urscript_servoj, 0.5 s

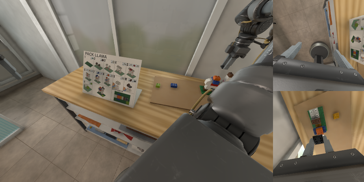R joints 5 132 -53 70 -61 55 31, 170 -806 218, 1 0 -100, -51 86 0, 31. L joints 135 -5 -146 51 -82 70 126, 609 169 302, 0 0 -100, 0 -100 0, 110. Torso joints 607. Base. Head -39 43. Camera 115 -52 488, 57 -46 -68, -63 -78 0
servoj([0.0795, 2.3085, -0.9264, 1.2134, -1.0638, 0.9596, 0.5462]) # right
rq_move(184) # right
servoj([2.3523, -0.0792, -2.5569, 0.8925, -1.4332, 1.2149, 2.1989]) # left
rq_move(0) # left
set_torso([0.607])
set_base([0.000, 0.000, 0.0000])
set_head([-0.6827, 0.7502])

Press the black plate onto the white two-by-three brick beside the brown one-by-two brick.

servoj([0.1182, 2.2398, -1.1500, 1.0640, -0.9937, 1.0345, 0.3624]) # right
rq_move(255) # right
servoj([2.3519, -0.0798, -2.5582, 0.8918, -1.4325, 1.2155, 2.1987]) # left
set_base([0.000, 0.000, 0.0001])
set_head([-0.6798, 0.7498])
